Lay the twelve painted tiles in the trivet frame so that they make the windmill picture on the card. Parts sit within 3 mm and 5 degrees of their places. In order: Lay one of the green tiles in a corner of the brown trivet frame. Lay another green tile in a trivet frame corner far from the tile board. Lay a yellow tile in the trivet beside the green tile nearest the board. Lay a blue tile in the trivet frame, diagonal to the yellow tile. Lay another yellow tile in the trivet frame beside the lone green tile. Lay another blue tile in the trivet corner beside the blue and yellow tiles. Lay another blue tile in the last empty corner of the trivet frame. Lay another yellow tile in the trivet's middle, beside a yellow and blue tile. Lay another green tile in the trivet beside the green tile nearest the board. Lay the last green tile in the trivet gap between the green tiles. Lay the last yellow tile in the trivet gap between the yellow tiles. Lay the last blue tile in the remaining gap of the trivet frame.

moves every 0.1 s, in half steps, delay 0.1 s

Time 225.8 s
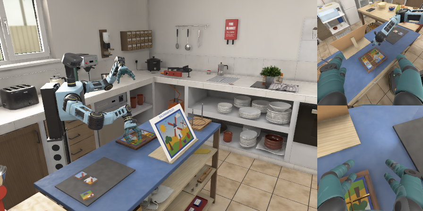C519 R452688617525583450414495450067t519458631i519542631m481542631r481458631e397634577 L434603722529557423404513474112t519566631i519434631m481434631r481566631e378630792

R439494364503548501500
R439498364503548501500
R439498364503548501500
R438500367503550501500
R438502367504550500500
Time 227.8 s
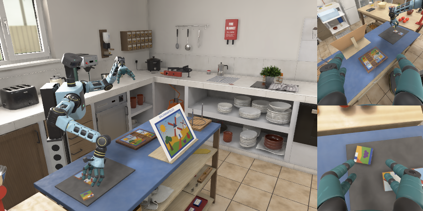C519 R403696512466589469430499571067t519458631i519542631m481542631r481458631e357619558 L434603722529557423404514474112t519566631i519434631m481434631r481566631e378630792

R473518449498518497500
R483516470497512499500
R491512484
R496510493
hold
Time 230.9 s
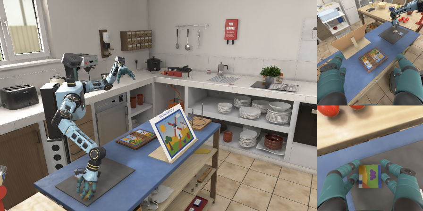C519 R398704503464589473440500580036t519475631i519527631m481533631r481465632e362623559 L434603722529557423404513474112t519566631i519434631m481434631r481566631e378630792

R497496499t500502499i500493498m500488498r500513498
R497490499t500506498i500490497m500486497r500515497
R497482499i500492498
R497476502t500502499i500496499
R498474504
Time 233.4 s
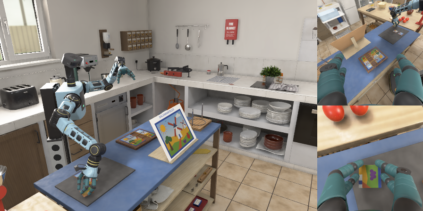C519 R400697505465589470435500576023t519478629i519518628m481532631r481466631e356620558 L434603722529558423404513474112t519566631i519434631m481434631r481566631e378630792

R535478577497452502500
R539482581497450502500
R540486583497448502500
R540488583498448501500
R539490586498448501500
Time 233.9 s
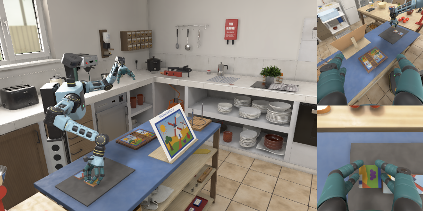C519 R408694519476587458414501551024t519478629i519518628m481532631r481466631e351617558 L434603722529558423404513474112t519566631i519434631m481434631r481566631e378630792

R539488586497448499500
R539490586497448499500
R539490586497448499500
R539492586497448499500
R538494584497448499500
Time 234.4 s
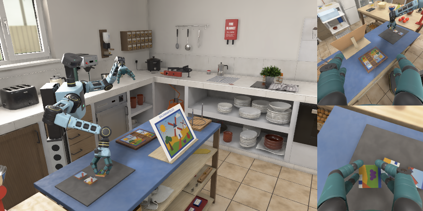C519 R416692536493586450402502517024t519478629i519518628m481532631r481466631e349615558 L434603722529558423404513474112t519566631i519434631m481434631r481566631e378630792

R538494584497448499500e506508499
R539494586499448498500
R539494586499448498500
R539494586498448497500
R539494586496448498500
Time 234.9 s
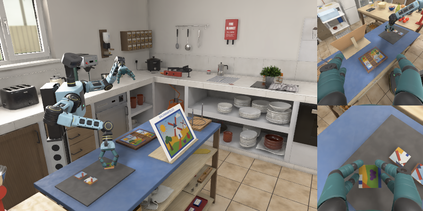C519 R424691551510585449401502485024t519478629i519518628m481532631r481466631e351616558 L434603722529558423404514474112t519566631i519434631m481434631r481566631e378630792

R540494587496448498500
R539496588498448497500
R538496587498448497500
R538496587498448497500
R538496587498448497500
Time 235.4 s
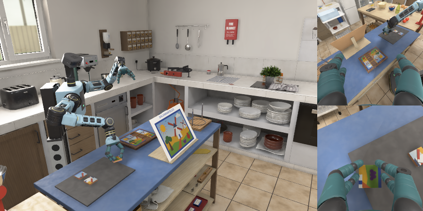C519 R434690569530584455415503448023t519478629i519518628m481532631r481466631e355618558 L434603722529558423404513474112t519566631i519434631m481434631r481566631e377630792

R538498587498448497500
R538498587500448496500
R538498587500448496500
R538498587500448496500
R536498588500448496500
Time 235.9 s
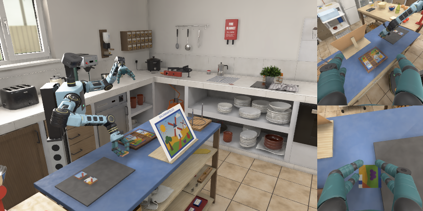C519 R441690585545583466435503424023t519478629i519518628m481532631r481466631e360620558 L434603722529558423404513474112t519566631i519434631m481434631r481566631e377630792

R536498588500448496500
R536498588500448496500
R536498588500448496500
R536498588502448495500
R536498588502448495500
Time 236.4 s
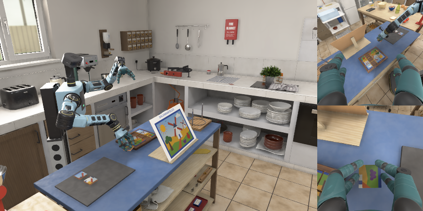C519 R450690604557581485469504405023t519478629i519518628m481532631r481466631e368625560 L434603722529558423404513474112t519566631i519434631m481434631r481566631e377630792

R535500586502448496500
R535500586502446496500
R535500586502446496500
R538500587502448495500
R538500587502448495500
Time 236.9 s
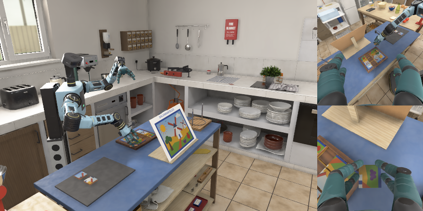C519 R458691622560580507505505400023t519478629i519518628m481532631r481466631e376629563 L434603722529558423404514474112t519566631i519434631m481434631r481566631e377630792

R536502588504448495500
R535502586504448495500e551518529
R535504586504448495500
R535502586504448495500
R535504586502448496500
